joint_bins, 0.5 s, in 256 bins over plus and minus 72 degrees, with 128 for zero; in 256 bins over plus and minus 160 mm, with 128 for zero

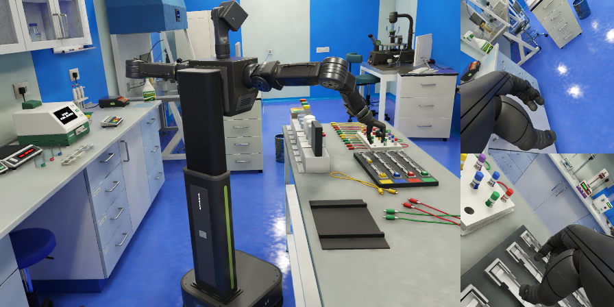R joints 35 100 -68 110 35 -47 87, 387 -564 88, 0 -9 -100, 74 -67 6, 23, tips 12 15 104, 13 64 105, 6 37 62, -8 34 55, -18 33 50. L joints 78 126 -87 133 56 -62 66, 281 531 205, 0 1 -100, -67 -74 0, 36, tips 13 -15 105, 20 -64 105, 6 -64 105, -8 -34 55, -18 -33 50. Torso joints 815. Base. Camera -1220 -1184 614, 69 64 -32, 66 -75 -6

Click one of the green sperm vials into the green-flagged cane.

140 92 138 106 114 87 87 73 128 128 128 128 128 128 128 128 128 128 128 128 128 128 128 128 128 128 128 128 128 128 114 128 128 128 128 128 128 128 128 128 128 128 128 128 128 128 128 128 128 128
